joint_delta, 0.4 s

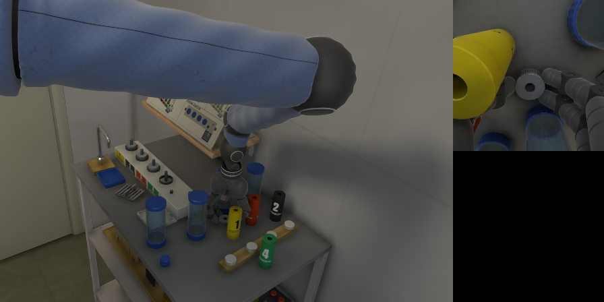R joints 79 48 -116 86 -51 -7 32, 765 -418 23, 7 3 -100, -10 100 2, 29, tips 0 -27 176, 15 26 178, -15 24 178. Torso joints 918. Base. Camera -124 -708 814, 81 28 -51, 37 -92 8

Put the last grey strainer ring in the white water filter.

R507507504512492499503483t500514496i500491498m500490497 B500500500
